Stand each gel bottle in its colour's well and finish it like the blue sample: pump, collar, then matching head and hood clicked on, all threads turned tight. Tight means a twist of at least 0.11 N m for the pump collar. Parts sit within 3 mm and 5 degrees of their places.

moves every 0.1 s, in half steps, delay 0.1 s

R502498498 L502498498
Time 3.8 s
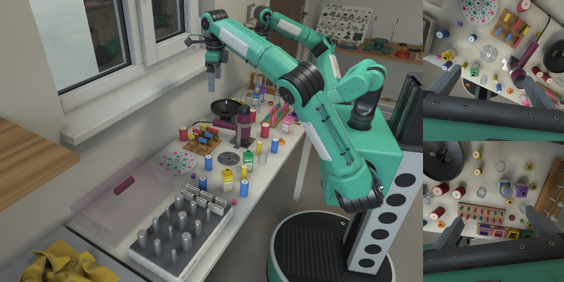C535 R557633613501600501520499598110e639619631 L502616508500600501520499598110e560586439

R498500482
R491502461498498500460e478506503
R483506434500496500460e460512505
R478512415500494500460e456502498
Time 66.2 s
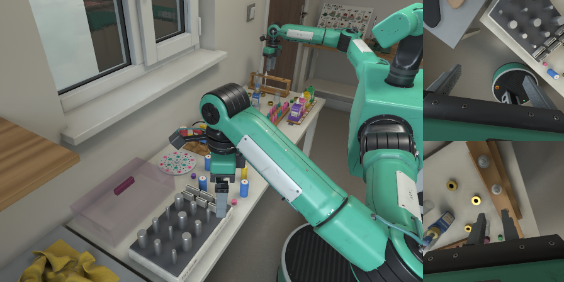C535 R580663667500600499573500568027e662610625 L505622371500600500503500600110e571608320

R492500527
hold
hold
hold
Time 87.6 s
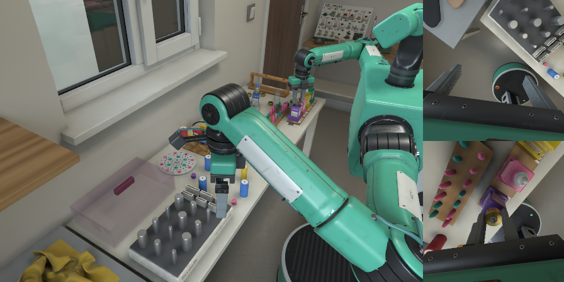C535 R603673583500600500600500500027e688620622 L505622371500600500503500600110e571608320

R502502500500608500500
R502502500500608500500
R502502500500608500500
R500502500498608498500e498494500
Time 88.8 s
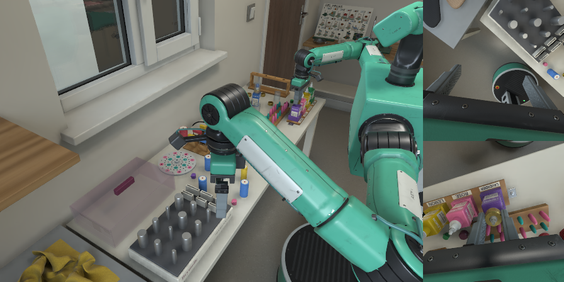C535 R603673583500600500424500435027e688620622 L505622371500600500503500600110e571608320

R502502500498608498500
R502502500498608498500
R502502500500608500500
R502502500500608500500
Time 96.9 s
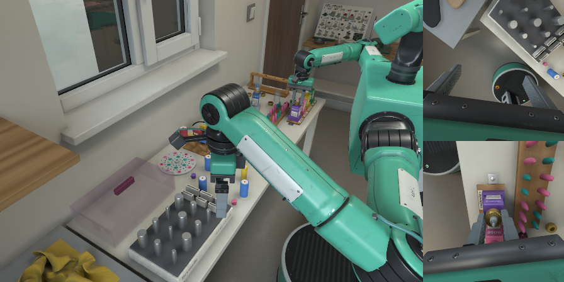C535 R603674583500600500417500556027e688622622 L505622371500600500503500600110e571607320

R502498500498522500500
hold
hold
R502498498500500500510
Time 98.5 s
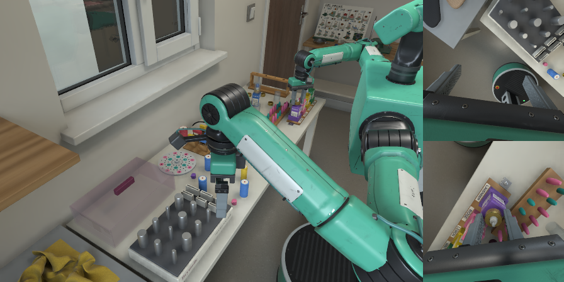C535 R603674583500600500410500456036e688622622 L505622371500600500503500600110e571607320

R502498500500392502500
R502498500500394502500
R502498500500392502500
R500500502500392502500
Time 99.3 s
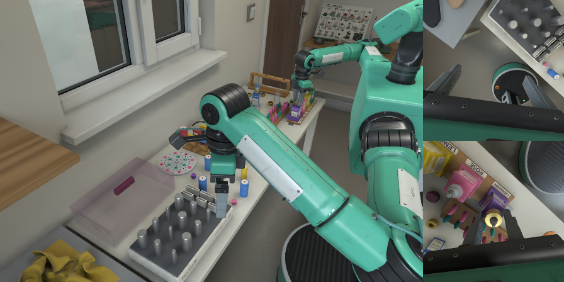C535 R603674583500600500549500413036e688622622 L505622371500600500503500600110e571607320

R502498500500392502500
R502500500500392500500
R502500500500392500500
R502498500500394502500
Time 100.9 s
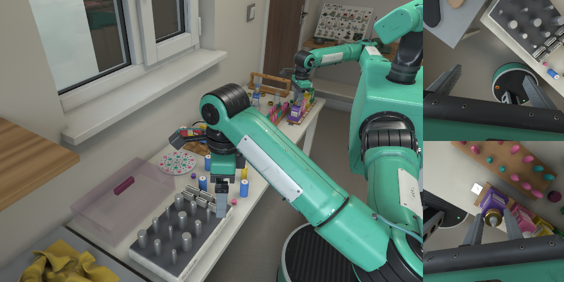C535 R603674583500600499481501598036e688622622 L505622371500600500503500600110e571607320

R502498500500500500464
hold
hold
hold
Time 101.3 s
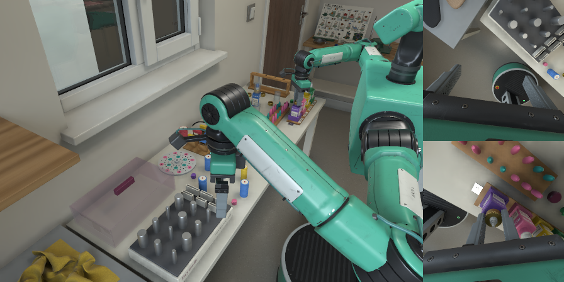C535 R603674583500600499481501598027e688622622 L505622371500600500503500600110e571607320

R502498502500508500500
R502498502500546500500
R502500500500586500500
R502500500500604500500
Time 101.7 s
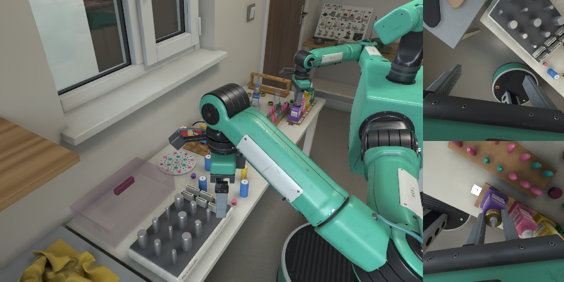C535 R603674583500600499505501600027e688622622 L505622371500600500503500600110e571607320

R502500500500606500500
R504500499500606498500
R504500499500608498500
R502500500500608498500e498494500 Le500498502
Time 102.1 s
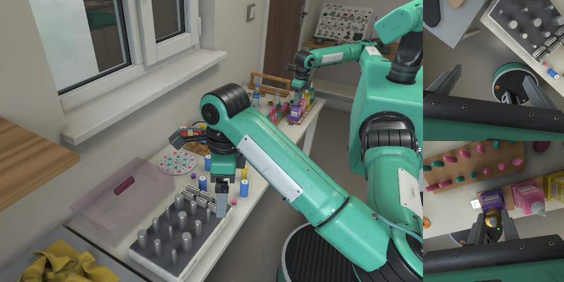C535 R603674583500600500575500566027e688622622 L505622371500600500503500600110e571607320

R502500500500608498500
R502500500500610500500
R502500500500608500500
R502500500498608498500
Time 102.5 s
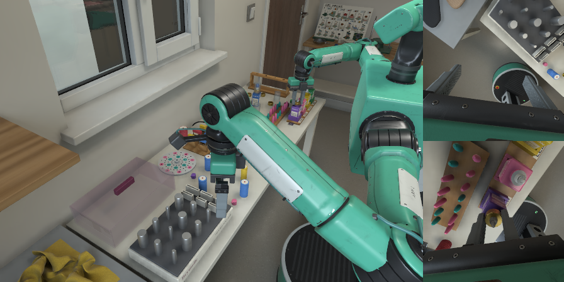C535 R603675583500600500600500490027e688621622 L505622371500600500503500600110e571607320

R502500498498606498500
R502500498500608500500
R503500497500608500500
R502500500498608498500
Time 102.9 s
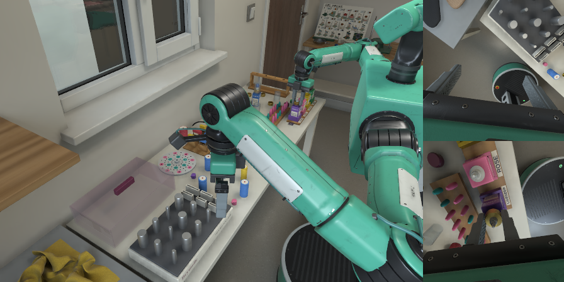C535 R603675583500600500561501421027e688622622 L505622371500600500503500600110e571607320

R502500500498606498500
R502500500500606498500
R502500500500608500500
R502500500498608500500
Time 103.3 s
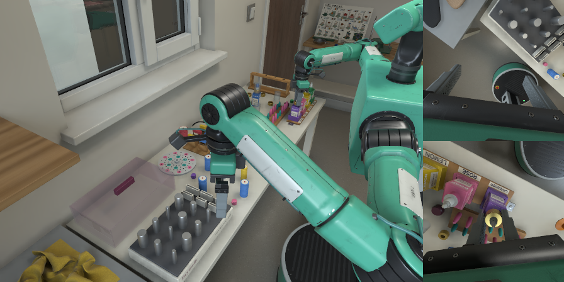C535 R603675583500600500486500401027e688622622 L505622371500600500503500600110e571607320

R502500500498608500500
R502500498498608500500
R502500498500608498500
R502500498498608498500
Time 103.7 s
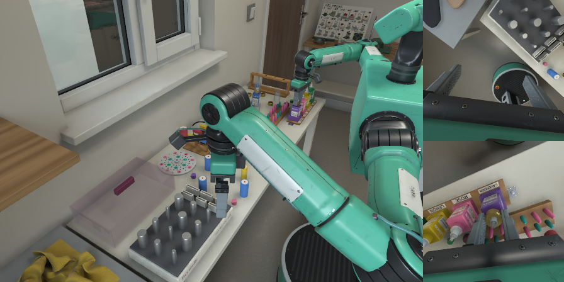C535 R603675583500600500418500443027e688622622 L505622371500600500503500600110e571607320

R500500500498606500500
R500500500500608500500
R502500500500608500500
R502500500500608500500
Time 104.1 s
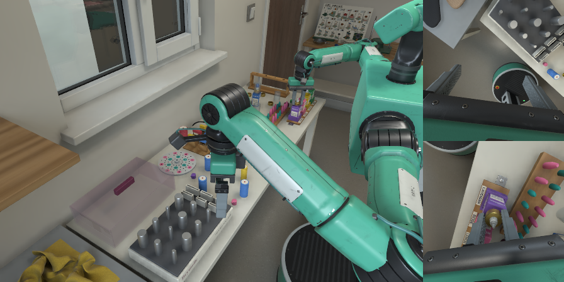C535 R603675583500600500402500520027e688622622 L505622371500600500503500600110e571607320

R502500500500600500500
R502500500500564500500
hold
hold
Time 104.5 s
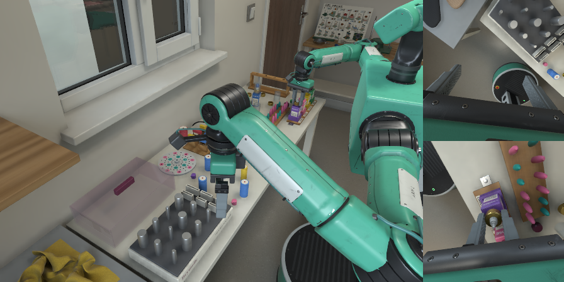C535 R603675583500600500429500571027e688622622 L505622371500600500503500600110e571607320

hold
R502498500500500500510
R502498500500500500509
hold
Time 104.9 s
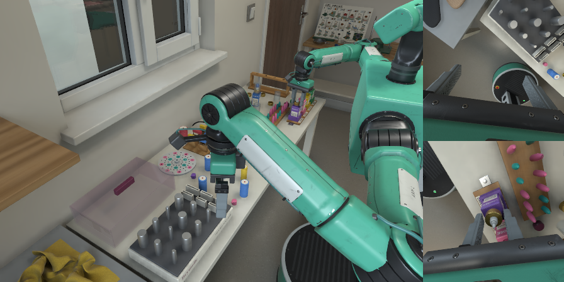C535 R603675583500600500429500571036e688623622 L505622371500600500503500600110e571607320

hold
R502500502500478500500
R502500502500438500500
R502498500500410502500
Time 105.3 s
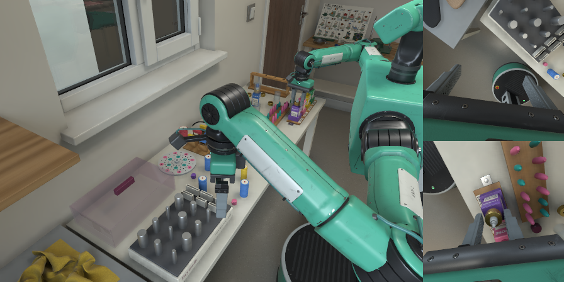C535 R603675583500600500416500554036e688623622 L505622371500600500503500600110e571607320

R502498500498402502500
R502500500500400500500
R502500500500400500500
R502500500500400502500
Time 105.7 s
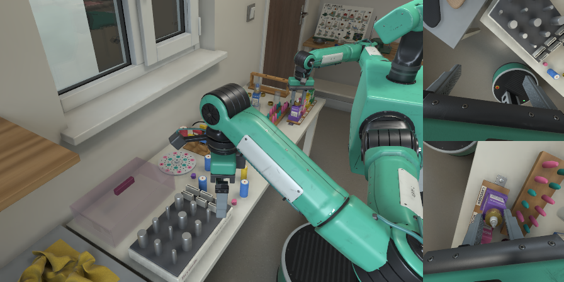C535 R603675583500600499401500483036e688623622 L505622371500600500503500600110e571607320

R502498502500400502500
R502498500500402502500
R502498500500400500500
R502500500500400500500
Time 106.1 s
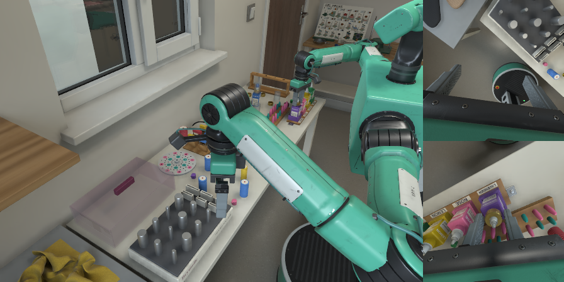C535 R603675583500600499440500420036e688623622 L505622371500600500503500600110e571607320

R502500500500400502500
R502498500500400502500
R502498500500400502500
R502500500500400500500
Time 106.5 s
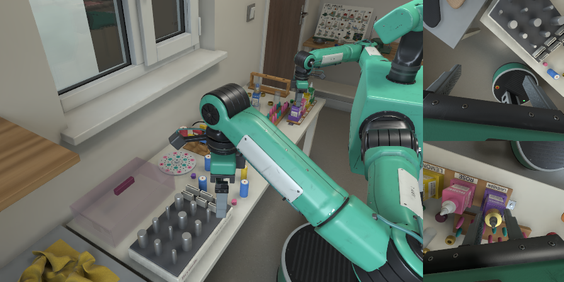C535 R603675583500600500511500401036e688623622 L505622371500600500503500600110e571607320

R502500502500400500500
R500498500500400502500
R502498500500400502500
R502498500500400500500
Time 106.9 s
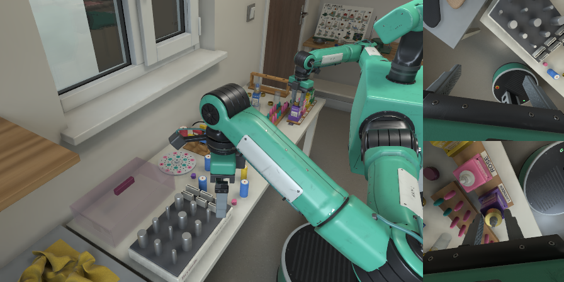C535 R603675583500600500576500435036e688623622 L505622371500600500503500600110e571607320

R502500500500400500500
R502500500500422500500
R502498500500462500500
R502498500
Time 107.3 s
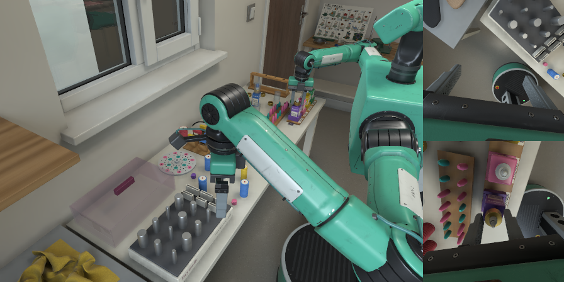C535 R603675583500600500599500484036e688623622 L505622371500600500503500600110e571607320

hold
hold
R502500500500502500464
hold
hold
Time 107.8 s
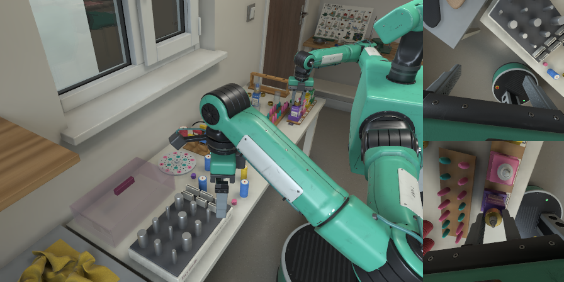C535 R603675583500600500599500483027e688623622 L505622371500600500503500600110e571607320

hold
R502498500498524500500
R502500500500566500500
R502500500500596500500
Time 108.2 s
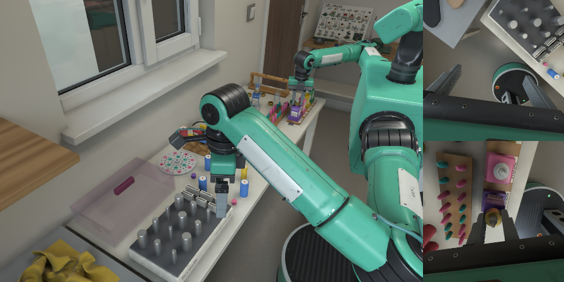C535 R603675583500600500592500461027e688623622 L505622371500600500503500600110e571607320

R502500500500604500500
R502500500500606500500e498494502
R502500500500606500500
R502500500500608500500
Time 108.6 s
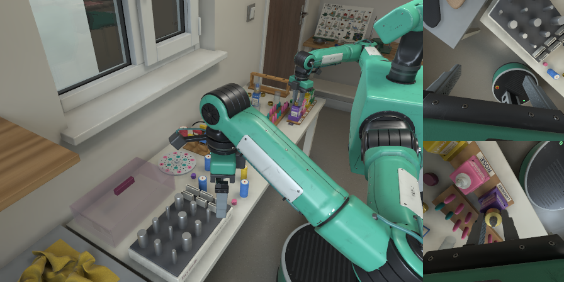C535 R603675583500600500537500407027e688622622 L505622371500600500503500600110e571607320

R502500500500608498500
R502500500500606498500
R504500499500606500500
R504500499498608500500
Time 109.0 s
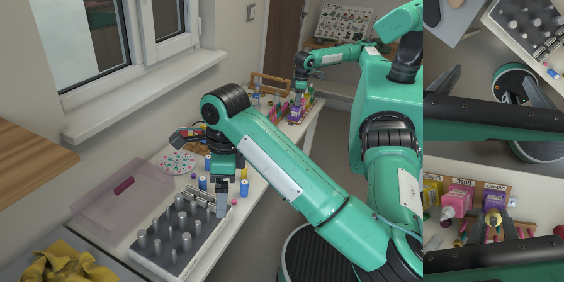C535 R603675583499600500459500409027e688623622 L505622371500600500503500600110e571607320

R502500500498608498500
R502500500500584498500
R500500500500542500500
hold
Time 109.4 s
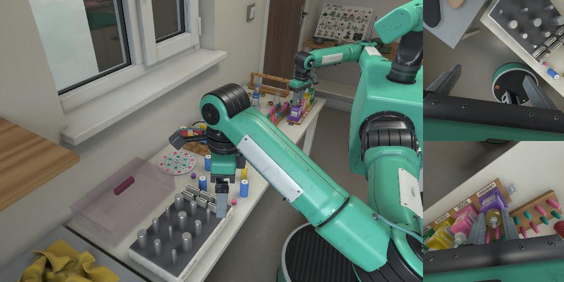C535 R603675583500600500417500445027e688623622 L505622371500600500503500600110e571607320

R502500500500504500500
hold
hold
R502500500500502500510
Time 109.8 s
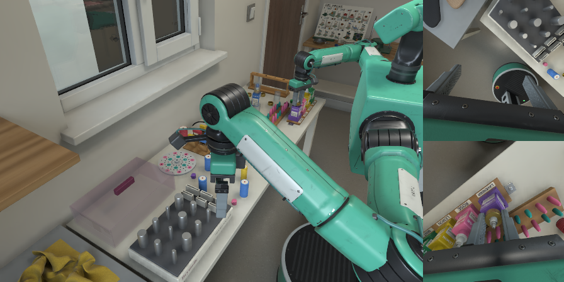C535 R603675583500600500416500446027e688623622 L505622371500600500503500600110e571607320

hold
hold
R502498500
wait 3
R502476500
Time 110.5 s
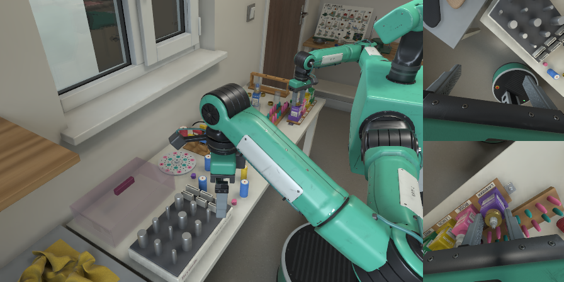C535 R603675583500600500416500446037e688623622 L505622371500600500503500600110e571607320

R500450502500498500500
R495432513500490502500
R486428530500478502507
R471464554500460500500
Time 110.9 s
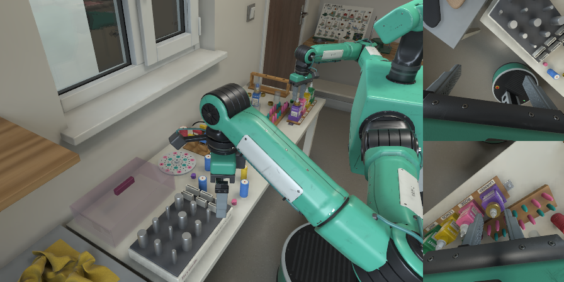C535 R602664585499600500419499442037e687622622 L505622371500600500503500600110e571607320

R459506573500446500500
R455532582500442500500
R455538582500442500500e479514505
R453538583500440502500
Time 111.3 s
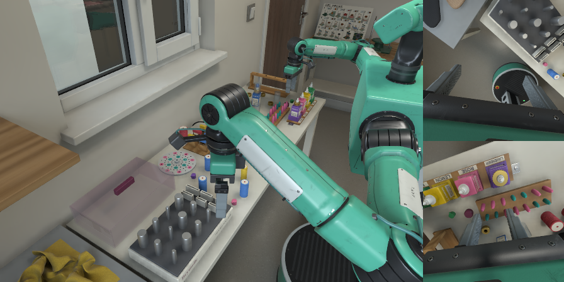C535 R593666601500600499447499415044e682625623 L505622371500600500503500600110e571607320

R455536582502440502500
R458534575502444502500
R462530566502452502500
R469524554502462502500
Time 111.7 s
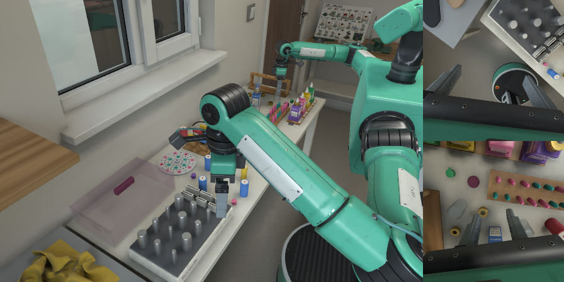C535 R584673617500600499487499401044e675630624 L505622371500600500503500600110e571607320

R478518540500472502500
R490508521500486502500
hold
hold
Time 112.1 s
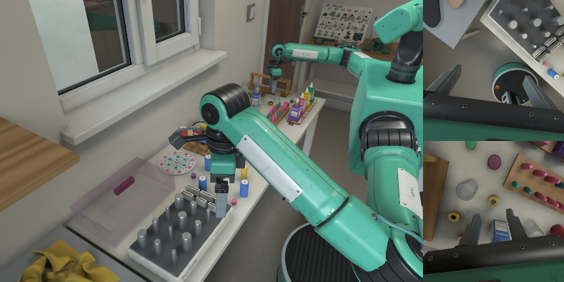C535 R580677625500600499504499400044e673631624 L505622371500600500503500600110e571607320

hold
R502516498
R502536498
R502554498
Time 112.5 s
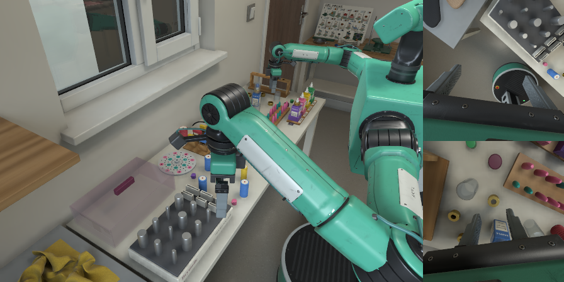C535 R580679624500600499504499400044e673632624 L505622371500600500503500600110e571607320

R502560498
R502560498
R502552500
R502538500
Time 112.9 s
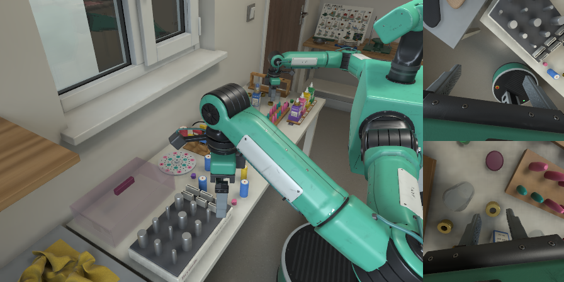C535 R580692624500600499504499400044e673635623 L505622371500600500503500600110e571607320

R502526500
R502514500
hold
hold
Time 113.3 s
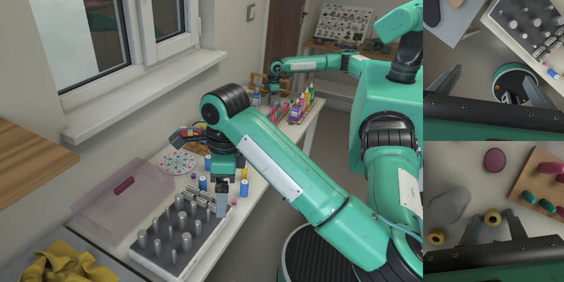C535 R580697624500600499504499400044e673636623 L505622371500600500503500600110e571607320

R502498500500500500460
R502498500500500500460
R500498500500500500460
hold
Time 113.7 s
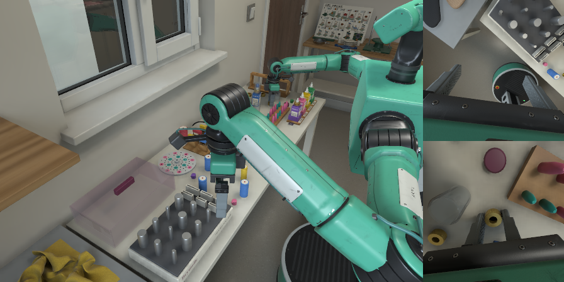C535 R580697624500600499504499400028e673636623 L505622371500600500503500600110e571607320

R502498500
hold
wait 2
R502472500
R504444499500496500500
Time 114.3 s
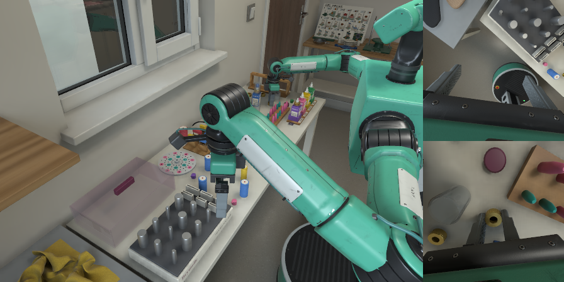C535 R580697624500600499504499400027e673635623 L505622371500600500503500600110e571607320

R509420496500486500500
R518410490500470500500
R528408481500450502500
R540414470500432500500
